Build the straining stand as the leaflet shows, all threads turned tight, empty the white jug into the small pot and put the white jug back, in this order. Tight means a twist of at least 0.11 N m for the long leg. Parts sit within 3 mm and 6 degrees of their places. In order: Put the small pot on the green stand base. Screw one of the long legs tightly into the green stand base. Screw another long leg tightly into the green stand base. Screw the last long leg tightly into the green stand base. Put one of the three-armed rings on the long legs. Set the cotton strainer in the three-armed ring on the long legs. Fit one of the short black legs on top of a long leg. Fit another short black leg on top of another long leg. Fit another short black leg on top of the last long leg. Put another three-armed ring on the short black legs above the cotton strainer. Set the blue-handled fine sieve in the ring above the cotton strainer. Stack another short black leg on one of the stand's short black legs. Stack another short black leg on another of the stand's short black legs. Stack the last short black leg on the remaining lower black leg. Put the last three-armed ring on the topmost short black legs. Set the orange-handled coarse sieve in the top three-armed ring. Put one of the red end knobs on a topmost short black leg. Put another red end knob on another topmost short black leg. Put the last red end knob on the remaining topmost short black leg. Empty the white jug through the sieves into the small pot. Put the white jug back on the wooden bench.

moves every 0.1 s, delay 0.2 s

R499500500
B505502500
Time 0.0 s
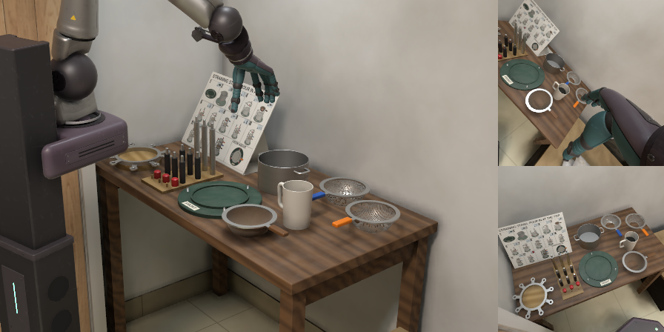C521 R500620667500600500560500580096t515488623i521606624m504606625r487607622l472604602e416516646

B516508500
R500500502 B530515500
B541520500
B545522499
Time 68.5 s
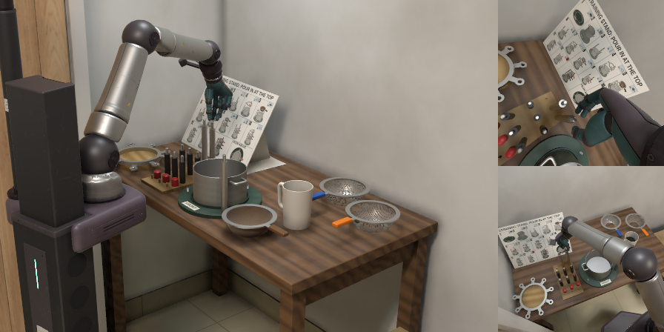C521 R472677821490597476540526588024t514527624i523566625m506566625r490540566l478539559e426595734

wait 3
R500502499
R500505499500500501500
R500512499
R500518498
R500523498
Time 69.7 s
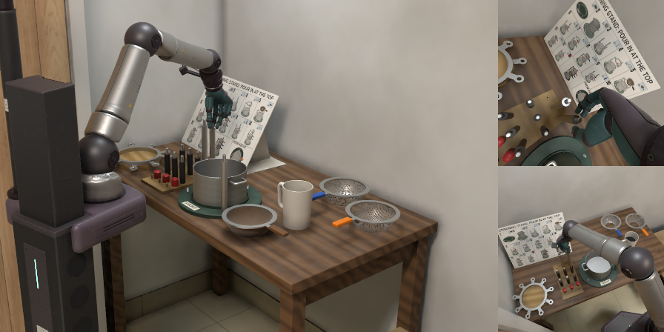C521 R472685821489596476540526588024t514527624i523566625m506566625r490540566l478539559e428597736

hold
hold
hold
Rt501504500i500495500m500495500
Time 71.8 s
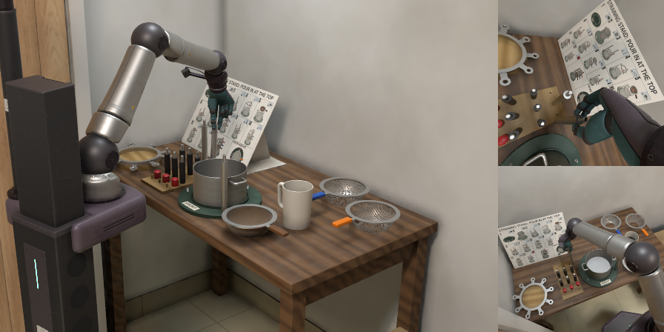C521 R475684817496597475517525595014t515532624i524561625m507560625r490541557l478541552e433596732

R528496467503442501500t501509497i499493498m500495498r499501499e543518484
R529497465503440502500t501509498e543524489
R530498464503439503500r500501499e541530494
R530498464503439504500
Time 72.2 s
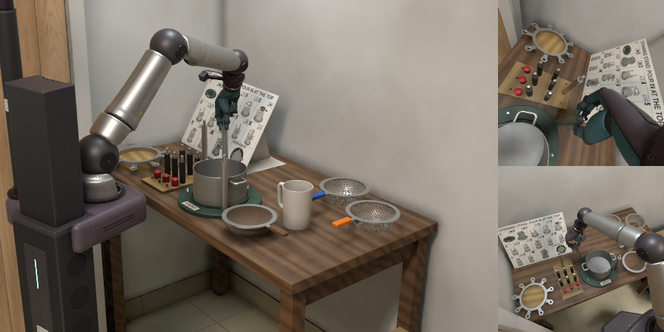C521 R483681808510597479458523588013t515532623i524560625m506559625r490542556l478542551e446599725

R530499466502440505500
R528501468501444505500
R524502472501451504500
R520503477500459503500
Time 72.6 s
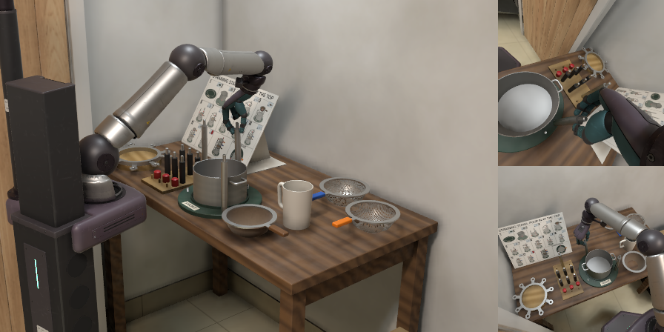C521 R494681797517598493410518540013t515532624i525560625m507559625r490543556l478542551e458609723

R514503482500468503500
R509504488499477502500
R505503493499486501500
hold
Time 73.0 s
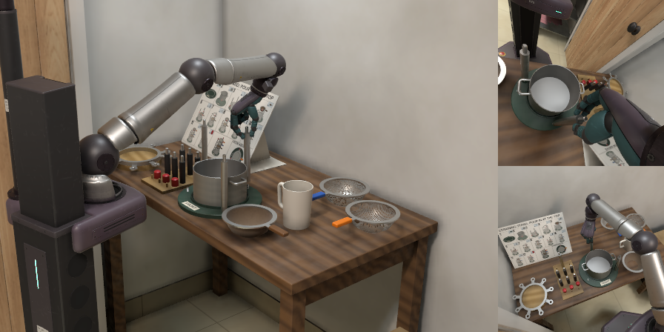C521 R500682790514599501401514495013t515532624i525560625m507559625r490543556l478542551e464619727

R500500498
hold
hold
hold
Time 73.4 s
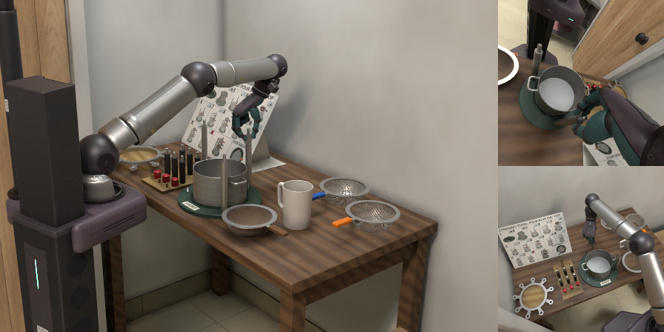C521 R501683789513599502402514486013t515532624i525560625m507559625r490543556l478542551e465622729

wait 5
Rt502510497i498494498
hold
hold
hold
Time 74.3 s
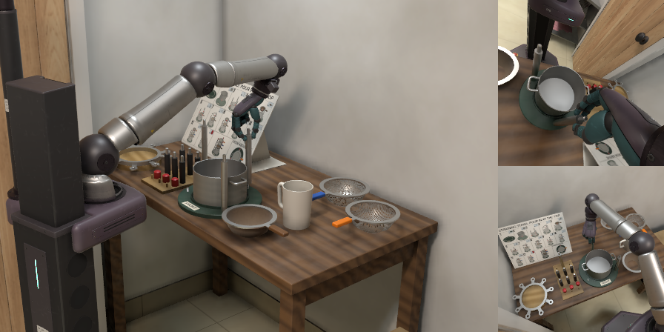C521 R501683789514599502402514487013t515532624i524560625m507559625r490543556l478542551e465622729

R499499499501500500500
hold
R500499499502500501500
R500500499
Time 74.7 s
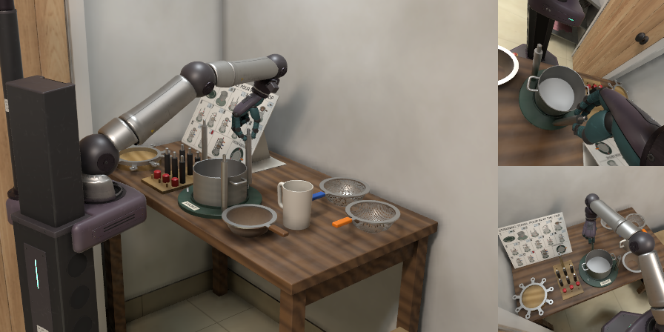C521 R501683789514599502402514487013t515532624i524560625m507559625r490543556l478542551e465622728

hold
R499500499501500501500
hold
R499499499501500500500
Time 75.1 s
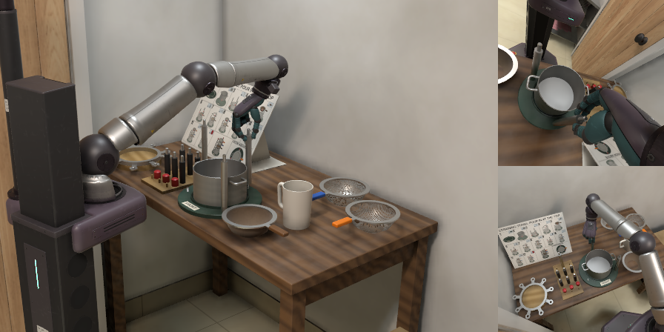C521 R501683789513599503402513487013t515532624i524560625m507559625r490543556l478542551e465622728

R499499499501500500500
hold
hold
hold
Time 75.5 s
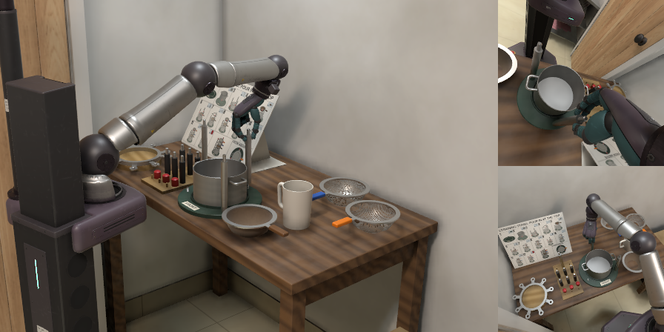C521 R501683789512599504402513487013t515532624i524560625m507559625r490543556l478542551e465621727

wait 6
Rm500497499
hold
hold
R499499499
R498500499
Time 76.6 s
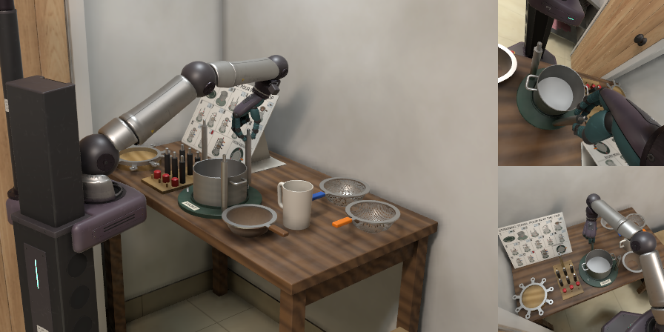C521 R501683789512599505402513487013t515532624i524561625m507560625r490543556l478542551e465621727

hold
R499500499
R499500500
R499501500
R499502500
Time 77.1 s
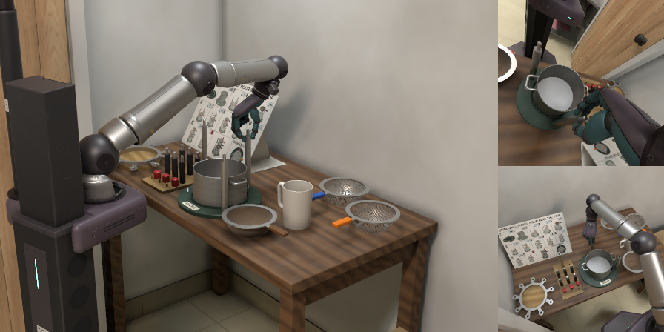C521 R501684789512599505402513487013t515532624i524561625m507560625r490543556l478542551e465621727

R499503499
R499504499
R500505498
R500505498
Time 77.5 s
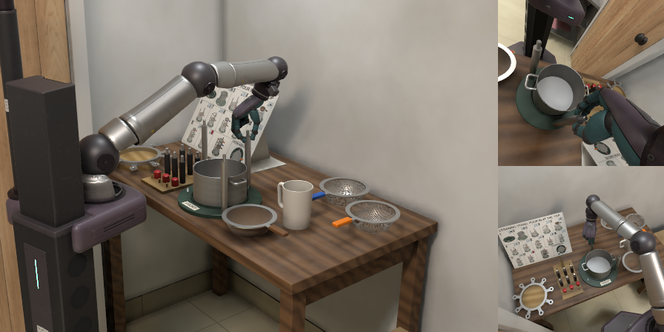C521 R501685789512599504402512487013t515532624i524561625m507560625r490543556l478542551e465621727

R501505498501500501500
R500504498
R500503499
hold
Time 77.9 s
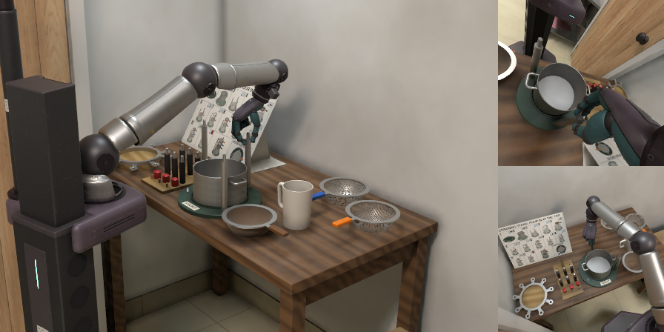C521 R501687789511599505402512487013t515532624i524561625m507560625r490543556l478542551e466622727

hold
R499501499500524500500
R499501500500549499500
R500500500500568500500
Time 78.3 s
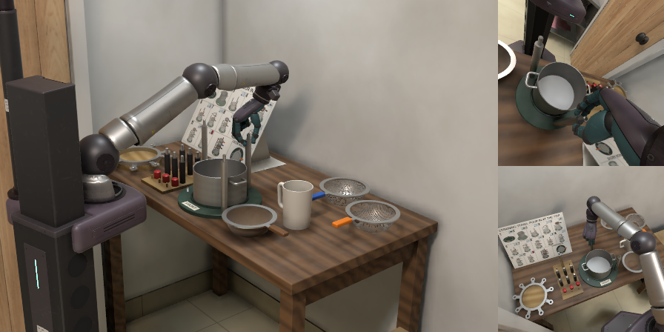C521 R501687789511599505401512488013t515532624i524560625m507559625r490543556l478542551e466622727

R500500500500575500500
R500500500501577501500
R500500500501578500500
R500500499501578500500
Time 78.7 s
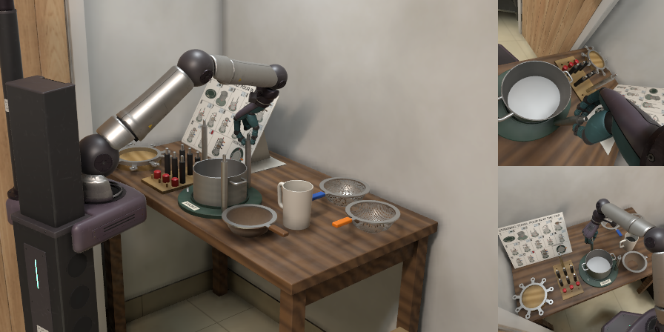C521 R501687789512599495420513558013t515532624i524560625m507559625r490543556l478542551e464611717

R501500499501577500500
R501500498501574499500e445467513
R501500498501571499500
R500501498500568499500
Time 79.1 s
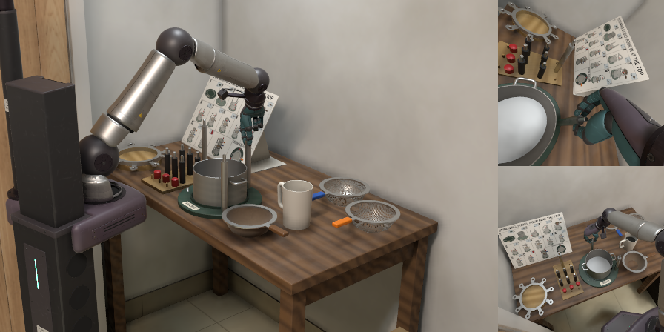C521 R501688789504599487495513599013t514532624i524559625m507560625r490543556l478542551e452595711

R500501498500566499500
R500501497500565499500
R500500497500565499500
R500500497500567499500e441529560
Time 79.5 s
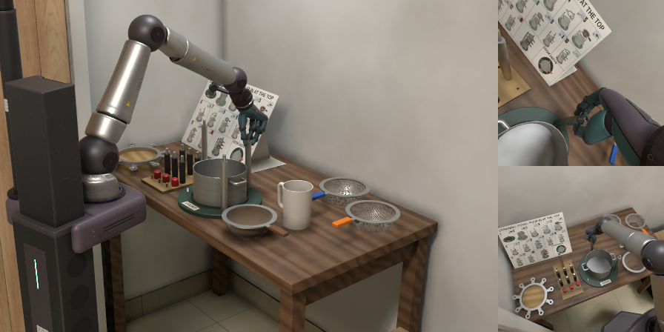C521 R502688789493599488567513573013t514532624i524560625m507560625r490543556l478542551e433589721

R500500497499570499500
R499499498499573498500
R499499498498576499500
R499499498499577499500
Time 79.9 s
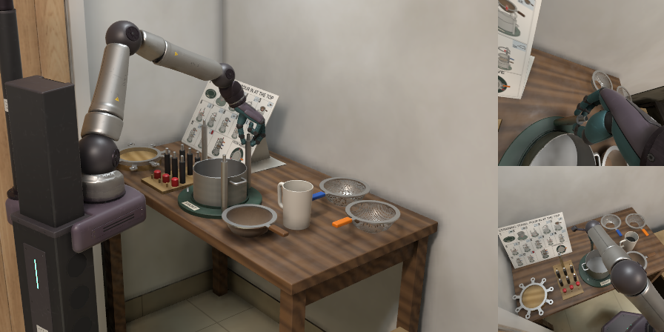C521 R502688789486599497599514504013t515532624i524560625m507560625r490543556l478542551e414596740

R499500498499577499500
R498500498499577500500
R498500498499577501500t503510497i499495499m499495498
R498500498499573501500
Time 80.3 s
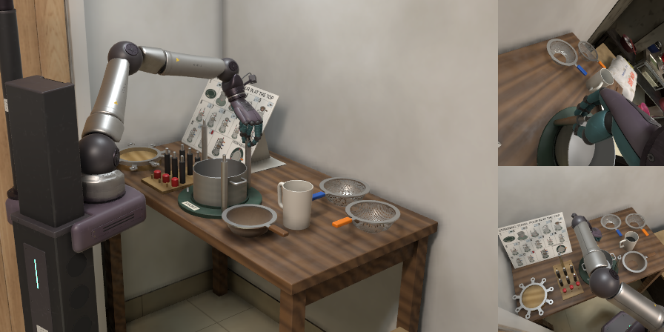C521 R501688789490599508566513426013t515532624i524560625m507560625r490543556l478542551e412614755

R498500498499552501500
R498500498499528501500
hold
hold
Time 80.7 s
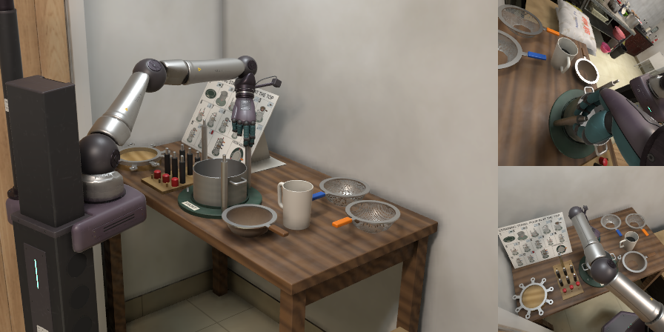C521 R501688789498599512498512401013t515532624i524560625m506560625r490543556l478542551e428627759

hold
hold
Rt501505499i499497499m500498499
Rt499500500i500499500m500500501
Rt500498500i500502500m500502500
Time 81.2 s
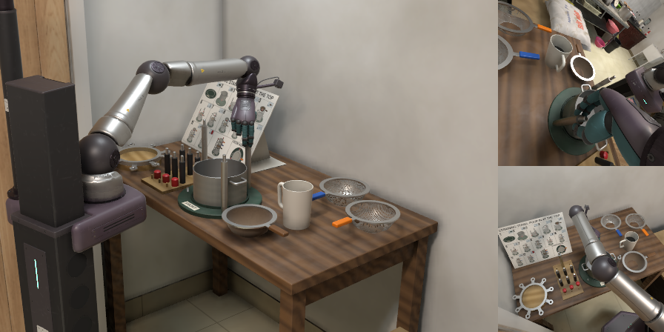C521 R501688789497599512493512401014t516531624i524560625m506559625r490543556l478542551e431628758

Rt500497500i500503500m500503500
hold
Rt500499500
Rt500501500i500502500m500503500r500499502l500499502
Ri500502500r500499504l501498503
R501499499501487500500t500500501r500497505l501498505
